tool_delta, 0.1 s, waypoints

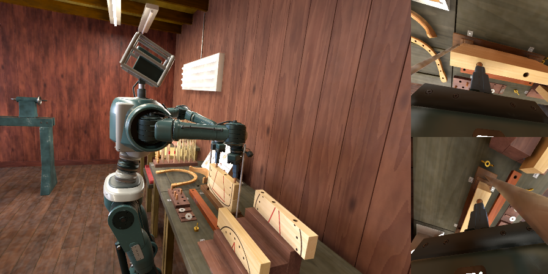R 193 411 1117, 5 100 -2, -56 2 -83, 0. L 107 412 1346, 1 100 0, 35 0 -93, 0. Base. Camera 653, 2 19 98, 100 -8 0

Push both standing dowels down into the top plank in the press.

R500503524498500500501 L501499504500498500501 B500500500
